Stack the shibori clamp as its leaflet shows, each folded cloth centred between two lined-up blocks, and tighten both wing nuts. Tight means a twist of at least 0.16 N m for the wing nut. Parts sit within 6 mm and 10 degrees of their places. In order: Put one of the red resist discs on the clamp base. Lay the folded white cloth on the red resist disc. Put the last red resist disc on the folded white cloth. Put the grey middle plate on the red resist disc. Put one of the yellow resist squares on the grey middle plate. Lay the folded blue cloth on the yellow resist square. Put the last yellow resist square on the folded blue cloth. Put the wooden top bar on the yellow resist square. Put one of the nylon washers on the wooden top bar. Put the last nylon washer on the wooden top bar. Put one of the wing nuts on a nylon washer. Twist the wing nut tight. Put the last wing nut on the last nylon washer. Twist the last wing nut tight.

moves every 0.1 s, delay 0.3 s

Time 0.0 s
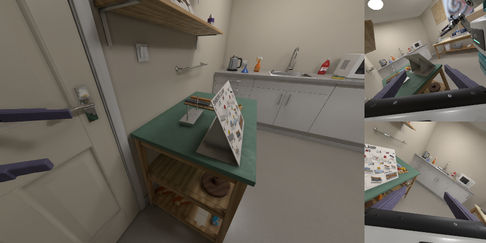C529 R635521298528527592591463483128e631570206 L435538303592512537533527410128e385595243 E505530

hold
E492500
E471500
E440500
E408501
E381501
E361501
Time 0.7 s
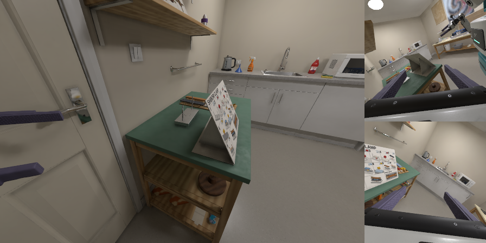C529 R627521312518527595592463493128e632570220 L428538295588512547543527414128e383595230 E499530

E352501
E353501
E366501
E388500
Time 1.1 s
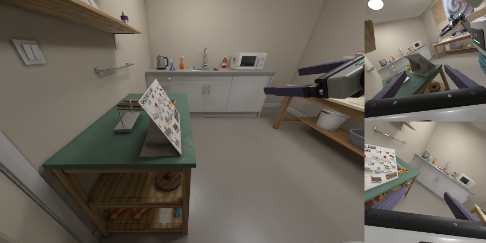C530 R561521367465527590582463543128e615570292 L402538246549512586582527450128e400595168 E466530

E419500
E453500
hold
hold
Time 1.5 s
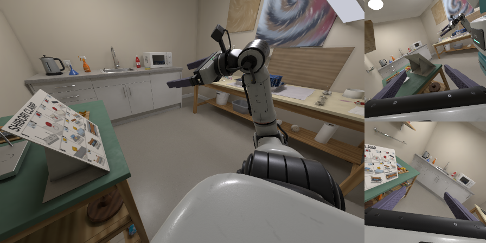C530 R483521379425527560549463578128e567570341 L405538195499512599596527498128e443595126 E436530

hold
hold
hold
hold
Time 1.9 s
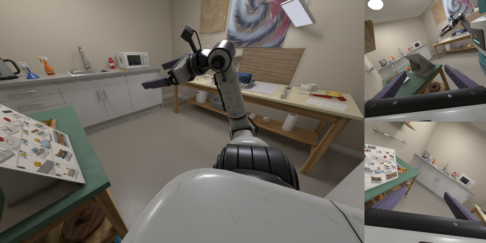C530 R471521377420527554543463582128e558570346 L408538188492512599596527505128e450595122 E432530

E497502
E483516
E462535
E450546
E458539
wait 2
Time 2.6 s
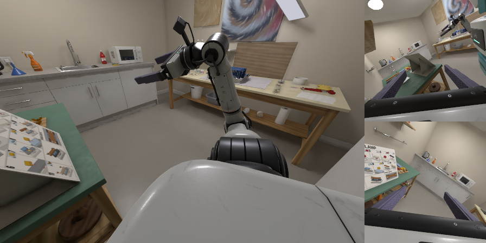C535 R458519375416527547536463586128e547568352 L412536180482512598595527514128e460593118 E427535

hold
hold
hold
hold
